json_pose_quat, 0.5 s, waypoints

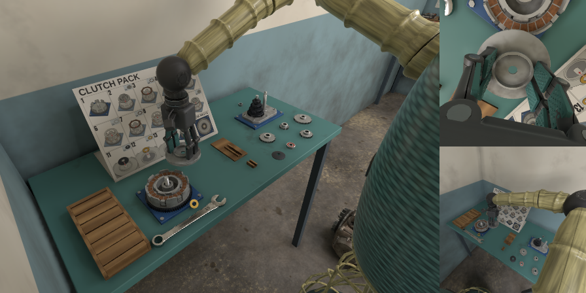R 671 99 108, -1 0 -100, 98 19 -1, 55. Base. Camera 179 522 597, 50 -62 -60, -78 -63 -1
{"arm": {"position": [0.671, 0.099, 0.108], "rotation": [0.003, -0.637, -0.770, 0.001], "gripper": 0.055}, "base": [0.000, 0.000, 0.000]}

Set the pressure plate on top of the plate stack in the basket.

{"arm": {"position": [0.640, 0.196, 0.114], "rotation": [0.003, -0.637, -0.771, 0.000], "gripper": 0.046}}
